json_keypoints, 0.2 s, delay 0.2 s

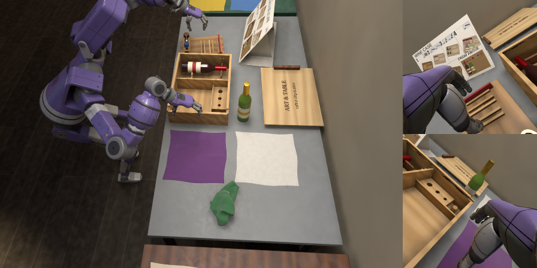R 513 -290 152, 0 0 -100, 100 0 0, 96, tips 15 -12 123, 21 106 124, 4 106 125, -13 107 122. L 618 270 172, 6 -1 -100, -100 7 -6, 60, tips 15 -9 124, 21 -85 125, 4 -84 125, -13 -86 122. Base. Camera 538 -1133 1202, 2 56 -83, 99 -10 -4
{"right": {"points": [512.5, -289.6, 271.6, 454.9, -289.7, 151.4, 570.9, -289.6, 151.8], "thumb": [14.9, -12.0, 123.1], "index": [21.1, 105.6, 124.2], "middle": [3.9, 106.3, 125.3], "ring": [-12.6, 106.7, 121.6]}, "left": {"points": [610.1, 271.1, 291.6, 577.9, 273.3, 169.3, 657.9, 267.6, 174.5], "thumb": [15.2, -9.1, 124.3], "index": [20.6, -84.7, 125.4], "middle": [4.1, -84.4, 125.3], "ring": [-12.6, -85.6, 122.1]}, "base": [0.0, 0.0, 0.000]}

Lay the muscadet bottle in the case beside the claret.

{"right": {"points": [514.3, -289.6, 270.7, 456.5, -289.7, 150.6, 572.5, -289.7, 150.8]}, "left": {"points": [610.8, 271.5, 290.6, 579.1, 273.7, 168.1, 659.0, 268.0, 173.7], "thumb": [15.1, -9.0, 124.1], "index": [20.7, -84.5, 125.4], "middle": [4.0, -84.6, 125.3], "ring": [-12.6, -85.8, 122.1]}, "base": [65.4, 0.0, 0.000]}
